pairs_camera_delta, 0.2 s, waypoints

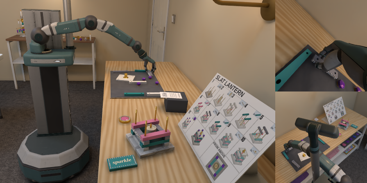R 91 -159 1705, -5 90 44, 99 -2 16, 17, tips 15 32 124, 22 63 126, 4 64 126. Base. Camera 545, 5 -92 -39

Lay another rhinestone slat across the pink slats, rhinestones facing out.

position x=-20 y=-23 z=-26 rotation rx=-0.3 ry=+0.6 rz=-0.2 grip=-15 thumb thumb_x=+2 thumb_y=+19 thumb_z=-6 index index_x=-1 index_y=-13 index_z=-4 middle middle_x=+0 middle_y=-7 middle_z=-2 | base forward=+0 left=+0 turn_left=+0.0
